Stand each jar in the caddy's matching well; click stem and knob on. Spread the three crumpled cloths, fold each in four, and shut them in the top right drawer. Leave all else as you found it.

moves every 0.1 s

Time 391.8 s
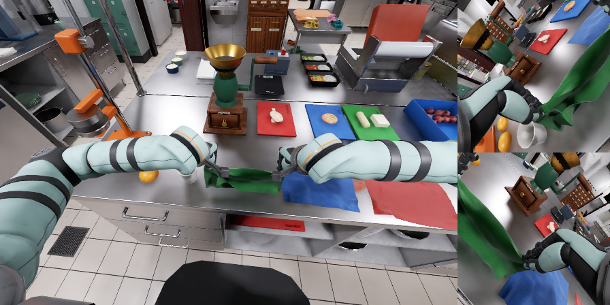C550 R537606321500600500495500600000t512532605i521538604m502542605e611556282 L486607326500600500480500402000t513471605i517458605m504459606e408577302 E506546

R499515492501497500500e501509497 L499514491500504500500
R499517494500497500500 L499517494501505500500
R499517501 L499518501501505500500
R500517508500498500500 L499517508500504500500
R500515512 L500515512500503500500
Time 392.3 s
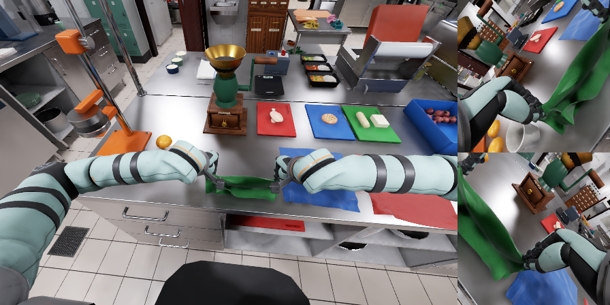C550 R537617322500600500490500599000t512532605i521538604m502542605e612562281 L486617326500600500471500404000t513471605i517458605m504460606e405584298 E506546

R500513514500499500500 L501513514500503500500
R501513515 L501513514500503500500
R501513514 L501513514500503499500
R501513514501499500500 L501513514501503499500
R501513514 L501512514501503500500
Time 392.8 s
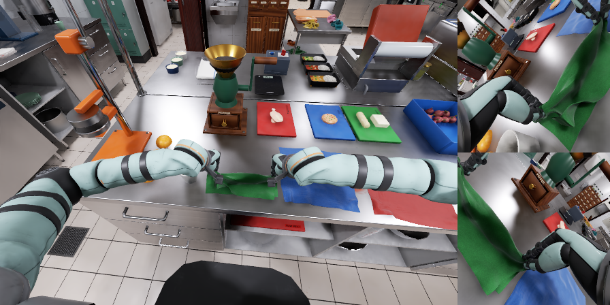C550 R537624329501600500489500599000t512532605i521538604m502542605e610567282 L486624334500600500466500406000t513471605i517458605m504460606e405587296 E506546

R500513514500499500500m502494497 L501513514500503500500
R500513514 L500513515500503500500
R501513515 L500513515
R501512515 L501512514501502500500
R502511513501499500500 L501511513
